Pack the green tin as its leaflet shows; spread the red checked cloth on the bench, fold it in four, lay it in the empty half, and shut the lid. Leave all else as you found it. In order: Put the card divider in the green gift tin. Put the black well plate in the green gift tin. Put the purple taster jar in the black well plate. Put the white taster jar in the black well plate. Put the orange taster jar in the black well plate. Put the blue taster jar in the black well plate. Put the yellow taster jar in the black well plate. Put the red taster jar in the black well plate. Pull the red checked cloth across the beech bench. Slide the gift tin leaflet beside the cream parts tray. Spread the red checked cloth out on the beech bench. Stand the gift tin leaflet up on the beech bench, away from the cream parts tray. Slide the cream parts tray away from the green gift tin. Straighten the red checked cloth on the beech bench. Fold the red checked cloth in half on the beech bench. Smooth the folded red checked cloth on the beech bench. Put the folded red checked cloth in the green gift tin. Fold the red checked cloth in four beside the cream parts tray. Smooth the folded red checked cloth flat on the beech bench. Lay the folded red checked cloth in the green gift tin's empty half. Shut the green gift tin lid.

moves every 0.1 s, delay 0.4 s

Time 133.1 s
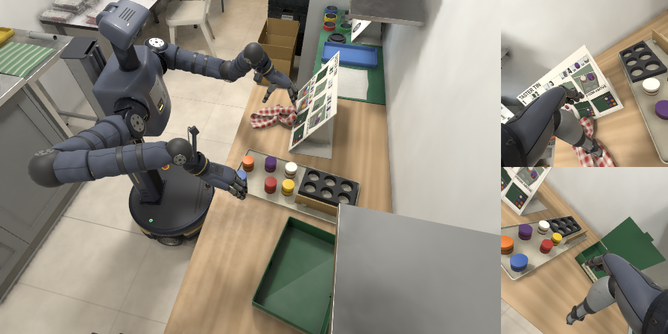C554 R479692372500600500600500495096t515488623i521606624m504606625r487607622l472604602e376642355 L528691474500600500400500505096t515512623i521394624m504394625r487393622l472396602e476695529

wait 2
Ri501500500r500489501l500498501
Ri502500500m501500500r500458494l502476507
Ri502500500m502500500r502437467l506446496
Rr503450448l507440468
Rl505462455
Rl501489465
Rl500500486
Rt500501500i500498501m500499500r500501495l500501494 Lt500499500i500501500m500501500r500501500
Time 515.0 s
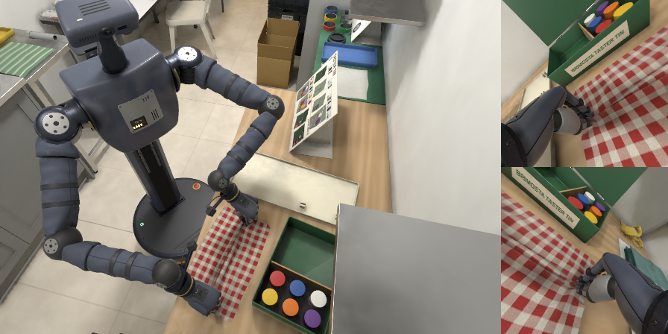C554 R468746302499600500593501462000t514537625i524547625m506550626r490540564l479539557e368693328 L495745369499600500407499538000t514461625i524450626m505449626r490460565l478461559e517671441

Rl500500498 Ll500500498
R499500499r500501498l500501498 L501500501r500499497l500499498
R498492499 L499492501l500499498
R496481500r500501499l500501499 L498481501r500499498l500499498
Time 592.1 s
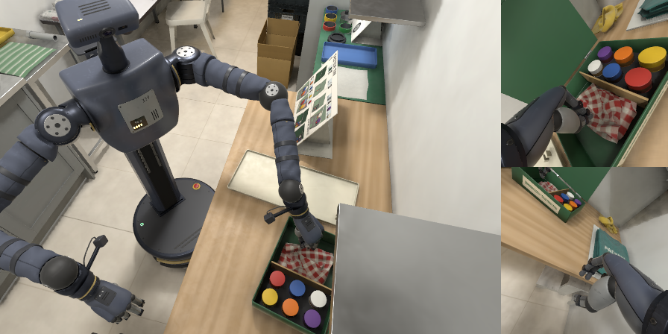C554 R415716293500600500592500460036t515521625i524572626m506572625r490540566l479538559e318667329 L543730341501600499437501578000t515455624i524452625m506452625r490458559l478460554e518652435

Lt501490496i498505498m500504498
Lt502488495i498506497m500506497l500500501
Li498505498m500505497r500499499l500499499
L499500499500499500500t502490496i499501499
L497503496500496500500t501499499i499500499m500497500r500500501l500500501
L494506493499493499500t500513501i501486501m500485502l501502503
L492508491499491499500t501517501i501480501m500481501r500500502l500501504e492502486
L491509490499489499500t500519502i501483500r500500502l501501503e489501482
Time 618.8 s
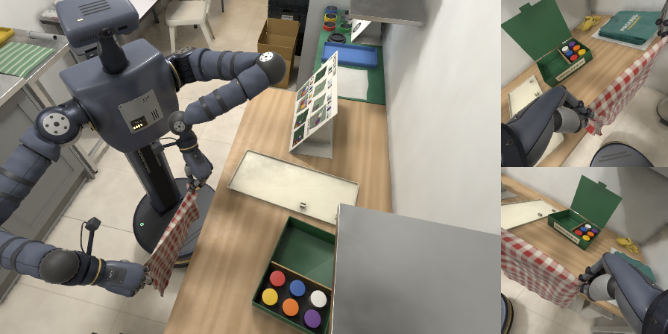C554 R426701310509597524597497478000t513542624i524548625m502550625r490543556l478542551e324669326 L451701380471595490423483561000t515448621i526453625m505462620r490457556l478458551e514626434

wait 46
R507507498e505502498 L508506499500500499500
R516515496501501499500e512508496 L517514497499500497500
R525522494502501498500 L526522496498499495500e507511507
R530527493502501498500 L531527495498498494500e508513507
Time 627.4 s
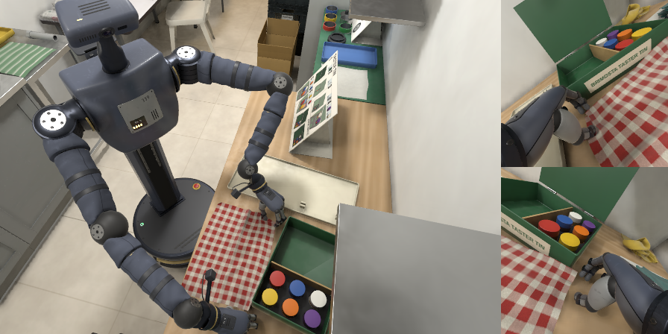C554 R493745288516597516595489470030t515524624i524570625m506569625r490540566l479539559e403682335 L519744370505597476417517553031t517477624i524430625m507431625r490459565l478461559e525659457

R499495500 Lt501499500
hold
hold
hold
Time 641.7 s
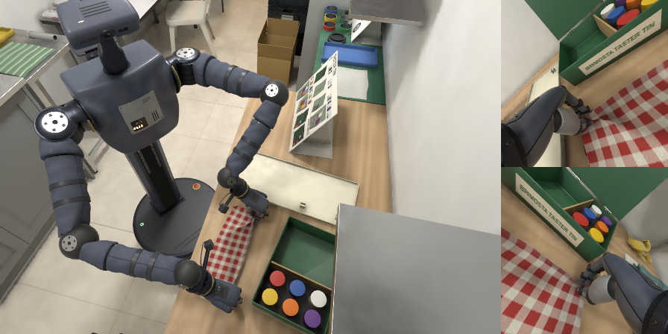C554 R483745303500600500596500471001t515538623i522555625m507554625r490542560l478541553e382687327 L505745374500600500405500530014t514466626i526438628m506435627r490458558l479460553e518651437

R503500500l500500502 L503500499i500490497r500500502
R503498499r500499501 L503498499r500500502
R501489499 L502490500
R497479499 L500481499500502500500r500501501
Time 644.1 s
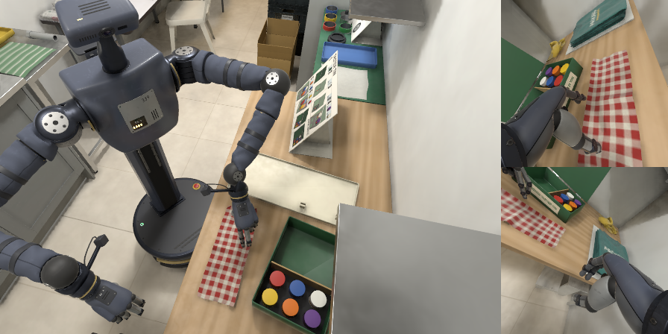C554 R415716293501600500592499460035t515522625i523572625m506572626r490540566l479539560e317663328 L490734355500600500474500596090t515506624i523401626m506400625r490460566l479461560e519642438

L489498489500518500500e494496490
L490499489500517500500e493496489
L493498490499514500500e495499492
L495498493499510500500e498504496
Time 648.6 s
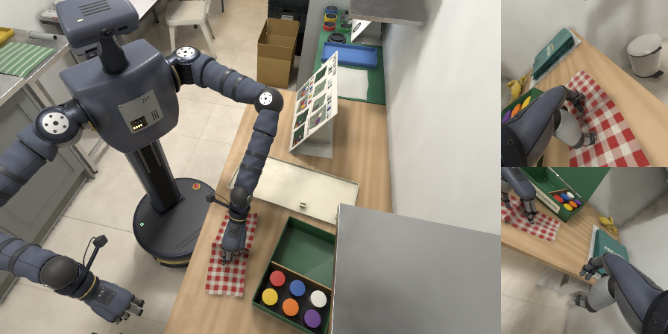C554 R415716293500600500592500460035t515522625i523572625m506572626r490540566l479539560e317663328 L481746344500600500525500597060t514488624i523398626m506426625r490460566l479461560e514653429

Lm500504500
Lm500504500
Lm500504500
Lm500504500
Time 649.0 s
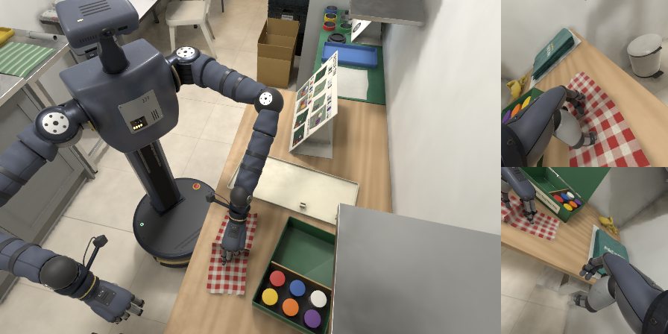C554 R415716293500600500592500460035t515522625i523572625m506572626r490540566l479539560e317663328 L481746344500600500525500597058t514488624i523398626m506431625r490460566l479461560e514653429

Lm500504500
Lm500504500
Lm500504500
Lm500504500
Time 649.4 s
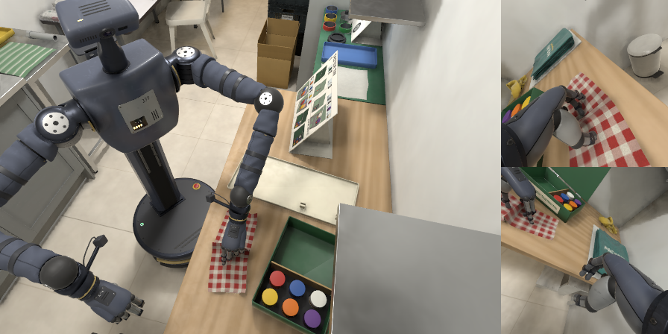C554 R415716293500600500592500460035t515522625i523572625m506572626r490540566l479539560e317663328 L481746344500600500525500597056t514488624i523398626m506435625r490460566l479461560e514653429

Lm500504500
Lm500504500
Lm500504500
Lm500504500
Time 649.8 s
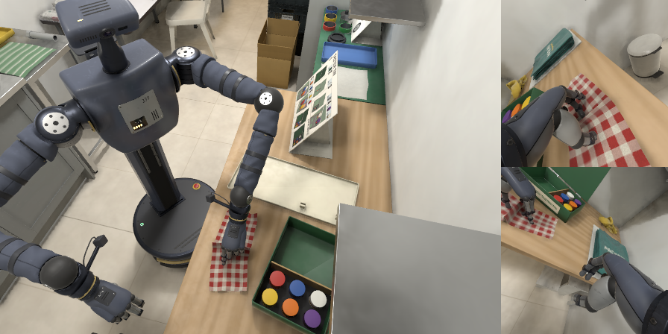C554 R415716293500600500592500460035t515522625i523572625m506572626r490540566l479539560e317663328 L481746344500600500525500597054t515488624i523398626m506440625r490460566l479461560e514653429

Lm500504500
Lm500504500
Lm500504500
Lm500504500
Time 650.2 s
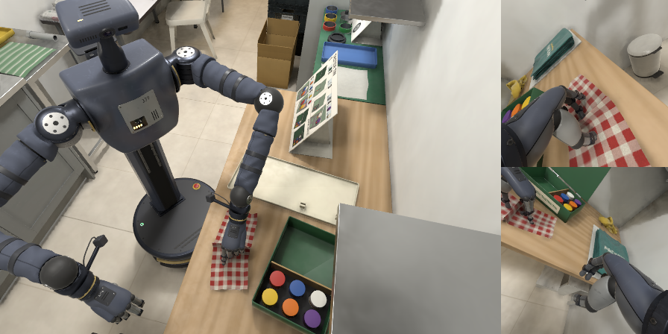C554 R415716293500600500592500460035t515522625i523572625m506572626r490540566l479539560e317663328 L481746344500600500525500597052t515488624i523398626m506445625r490460566l479461560e514653429

Lm500504500
Lt501490500i500503501m500502499r500500499l500500499
Lt502477497i500509502m499506496r500500497l500500498
Lt503467493i500515503m499511493l501500497
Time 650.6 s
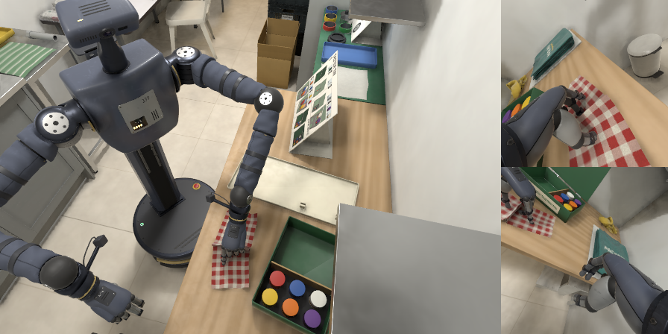C554 R415716293500600500592500460035t515522625i523572625m506572626r490540566l479539560e317663328 L481746344500600500525500597049t515488624i523398626m506450625r490460566l479461560e514653429

Lt503472492i499516502m499512494r500500497
Lt501482493i499515500m499510495r500500497l501499497
Lt499486495i499512499r500500497
Lt498489496i500509498r500500497l500500498
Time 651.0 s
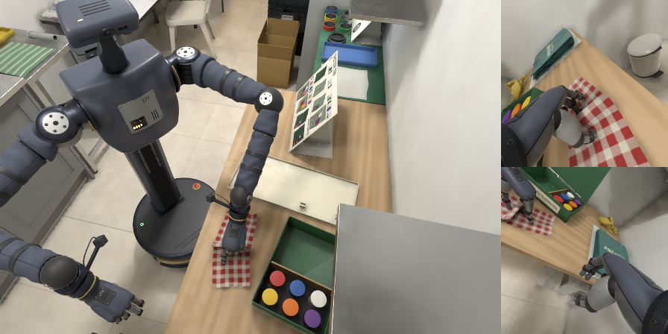C554 R415716293500600500592500460035t515522625i523572625m506572626r490540566l479539560e317663328 L481745344500600500525500597037t515480624i523401626m506454623r490460565l479461559e514653429

Lt497490497i500508499r500500497l500500498
Lt497489496i500508498m499505497l500500498
Lt497488496i500509498r500499498l500499498
Lt497488495i500509498
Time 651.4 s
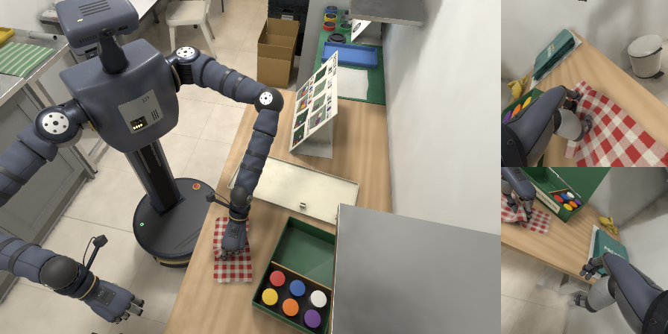C554 R415716293500600500592500460035t515522625i523572625m506572626r490540566l479539560e317663328 L481745343500600499525501597004t521458618i522416627m505461620r490460561l479460555e514654429

Lt497489495r499499499l500499499
Lt496490496r499499499l500499499
hold
Lt496490496i500504500r500499499l500499499
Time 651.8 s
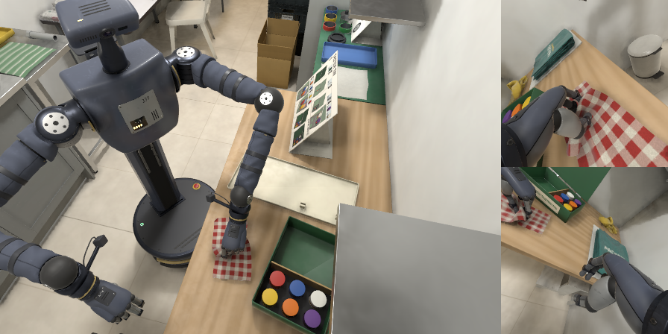C554 R415716293500600500592500460035t515522625i523572625m506572626r490540566l479539560e317663328 L481746344500600499525501597000t522452618i522424625m505462620r490460558l479460553e514654429

Lr500499499
Lt496490495i500505499
Lr500499499
hold
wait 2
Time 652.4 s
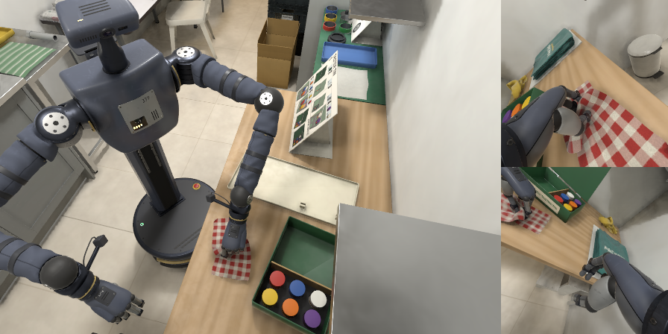C554 R415716293500600500592500460035t515522625i523572625m506572626r490540566l479539560e317663328 L482746344500600499525501597000t523448618i523428625m505462620r490458556l478458551e514654429

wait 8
Lt495495497i500502500m500501499r500500501l500500501
Lt493513504i500496501m502482505r500501504
Lt492535507i501490501m502461506r500502508l501502504
Lt493541507i501488501m501457506r500501505l501503507
Lt495537503i501489501m500466501
Li500494500m499475498r500500502
Lt499512499m500482498l500500502
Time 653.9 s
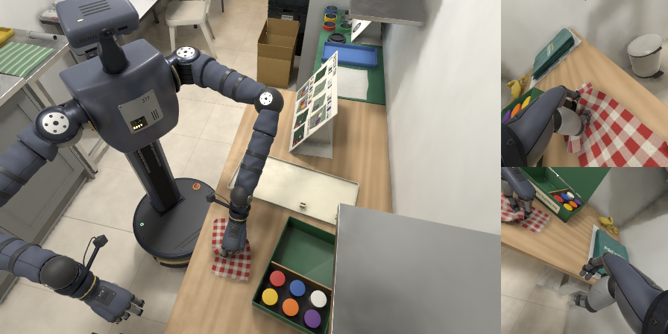C554 R415716293500600500592500460035t515522625i523572625m506572626r490540566l479539560e317663328 L482746344500600499525501597000t522449618i523428625m505460620r490458557l478458551e514654429

Lr500500502
Lt500498500i500498500r500501502
Lt501487500i500503500m500505501r500501501l501500500
Lt502477499i499508500m500512501r500500498l501499498
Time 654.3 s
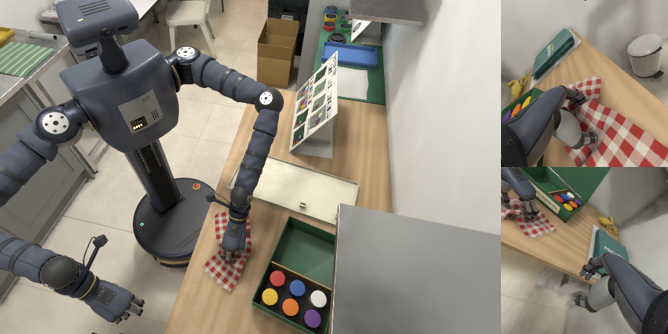C554 R415716293500600500592500460035t515522625i523572625m506572626r490540566l479539560e317663328 L482745344500600499525501597063t514493625i524414626m506416625r490459563l479461558e514653429

Lt502469496i499513500m500517500r500500497
Lt502476496i499512499m500513499r500500497l501500497
Lt501489498i499510499m500509499r500500497l500500498
Lt499524503i501492500m501493502r500500502l500500502
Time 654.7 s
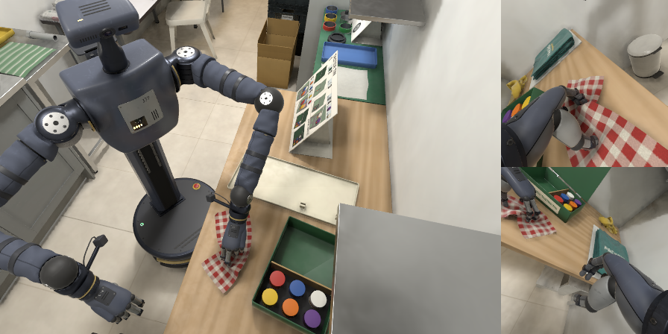C554 R415716293500600500592500460035t515522625i523572625m506572626r490540566l479539560e317663328 L482746344500600499525501597069t514494624i524412625m506407624r490460565l479461559e514654429

Lt499528504i501488501m501489503r500499504l500500502
Lt499522502i501487501m501488502
Lt500511500i500492500m500492501r500500502l500500501
Lt500505499
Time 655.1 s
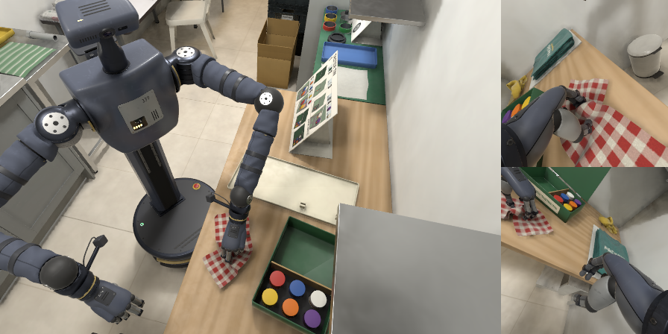C554 R415716293500600500592500460035t515522625i523572625m506572626r490540566l479539560e317663328 L481746344500600499525501597025t516465621i523425625m506424623r490460562l479461556e514654429

Lt500501500i500499500
Lt500499500
Li500502500
Lt500498500i500503499
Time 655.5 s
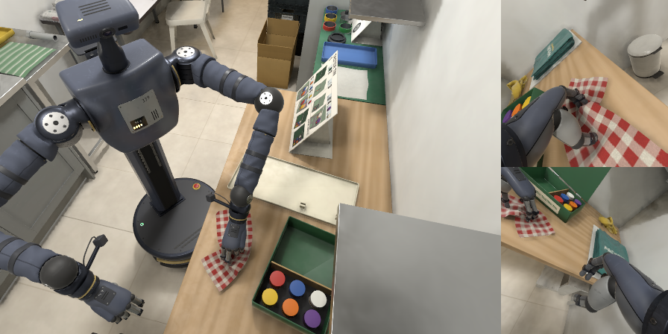C554 R415716293500600500592500460035t515522625i523572625m506572626r490540566l479539560e317663328 L482745344500600499525501597062t515491625i524412626m507415625r490459566l479461558e514653429

Lm500498500
Li499503500
hold
Lm500499501
Li500502500
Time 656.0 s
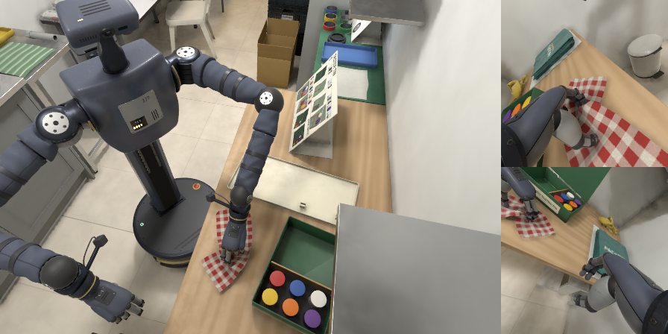C554 R415716293500600500592500460035t515522625i523572625m506572626r490540566l479539560e317663328 L482745344500600499525501597063t515492624i524413625m506414625r490460566l479461559e514654429

hold
Li500502500m500499501
Lm500499501
Lm500499501
Li500502500
Lm500499500
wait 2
R508503505500503500500t500499500i500501500m500502500 L500494501i500501501m500500501
R517506510500505500500t500490500i500510500m500510500 L500485502
R527510516500508500500t500488500i500512500m500512500 L501479507500497500500
R534512521500510501500e526517490 L501481515500493500500i500499499m500501499
R538513524500511501500e534519489 L501488526500488500500
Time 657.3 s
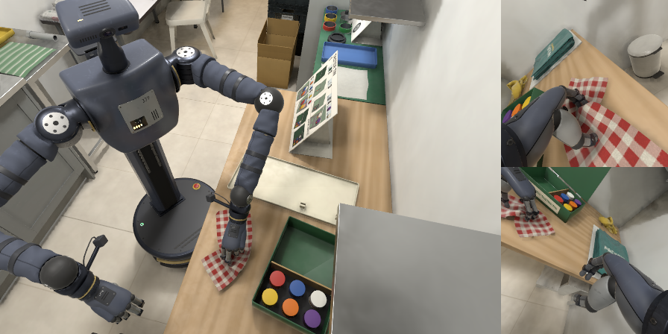C554 R415716293500600500592500460035t515522625i523572625m506572626r490540566l479539560e317663328 L481745344500600499525501597060t515491624i524416625m506415625r490460566l479461559e514654429

R539513524500511500500 L502496535501485500500
R538514523500511500500 L502500538501483500500
R537514523500511500500 L502500536500483500500
R537513523499511500500 L501499528500487500500
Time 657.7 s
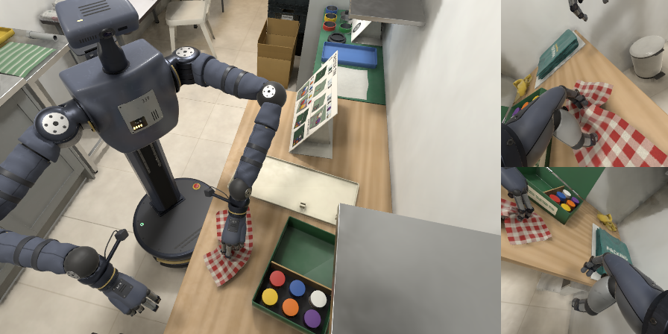C554 R425720299500600500587500450057t515511625i523583625m506583626r490540566l479539560e325668325 L482738347500600500521500598059t515491624i524417626m506415626r490460566l479461559e517650433

R537513523499511500500 L501500520500491500500
R538514523500511500500 L500500510e501500505
R537514523500511500500
R537514522500511500500 L500500499501500500500
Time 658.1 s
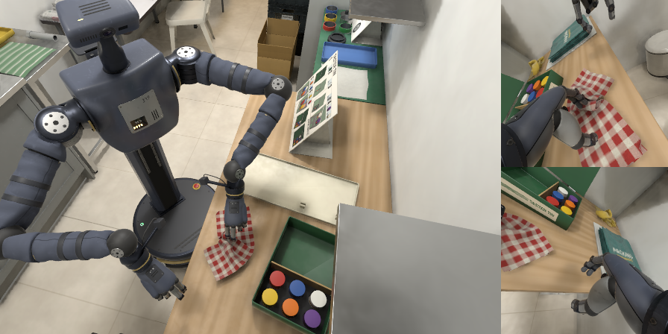C554 R442726309500600501578501437059t515510625i523584625m506584626r490540566l479539560e341678322 L483737362500600500497500600060t515491624i524416625m506416625r490460566l479461559e523655448

R535513521500511500500e545514511
R528510518500509500500
R520507513499506500500
R510504507
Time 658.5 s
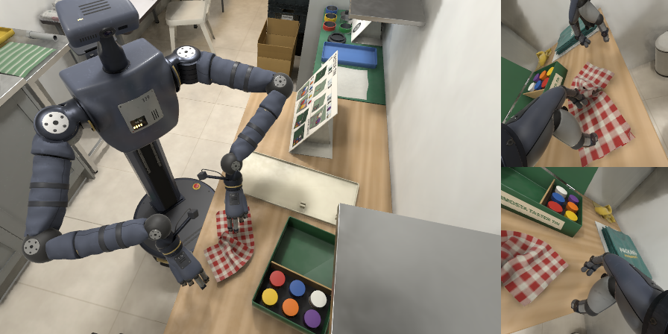C554 R458731319500600500566501425059t515510625i523584625m506584626r490540566l479539560e361688325 L483737367500600500489500599060t515491624i524416625m506416625r490460566l479461559e524656452

R503501502
L499500500
hold
R500500501500501500500 L500501501
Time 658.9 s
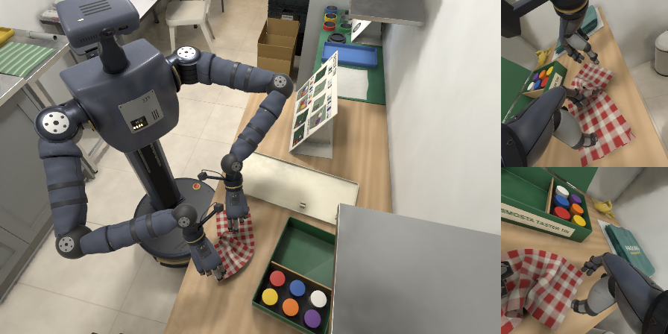C554 R470736326499600500556501417059t515510625i523584625m506584626r490540566l479539560e377693329 L483737367500600500488500599060t515491624i524416625m506416625r490460566l479461559e524656451

R500502506500503500500 L500504503
R500505511500506500500 L499508504
R499510513500507500500 L499512504
R500513513500507500500 L500513504
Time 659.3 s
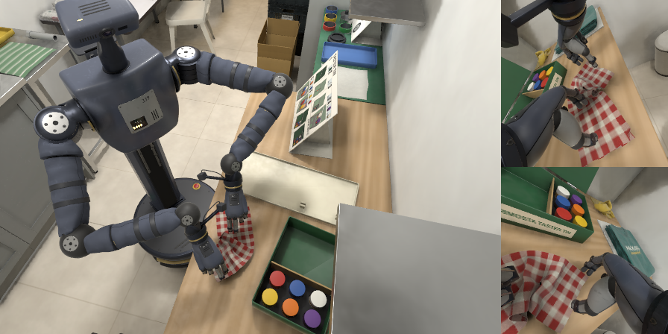C554 R471736327500600500555500417059t515510625i523584625m506584626r490540566l479539560e378693330 L483737367500600501489500599060t515491624i524416625m506416625r490460566l479461559e524656451

R500515508500505500500 L500512502
R500515503 L500510501
R499514501 L499508500
R500511500 L500507500
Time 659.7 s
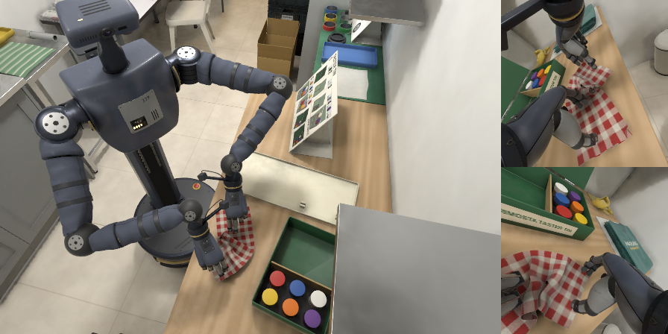C554 R471738331500600500549500413059t515510625i523584625m506584626r490540566l479539560e380695332 L482740369500600501489500599060t515491624i524416625m506416625r490460566l479461559e524659452

R500507500 L500505500
hold
hold
Rm501501500 Li500500501
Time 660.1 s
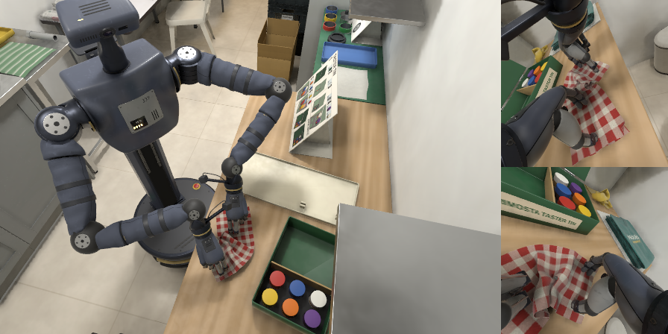C554 R471745333500600500545500411059t515510625i523584625m506584626r490540566l479539560e381699334 L483745369500600501489499599060t515491624i524416625m506416625r490460566l479461559e523662452

Lm500499501
R499502499501498500500 L501502500500501500500
R499502497500495500500t500499500 L501502500500502500500
R499502493500492500500e492494493 L502502501501503500500i500499500
R499502490500489500500e490491491 L502502501501505500500
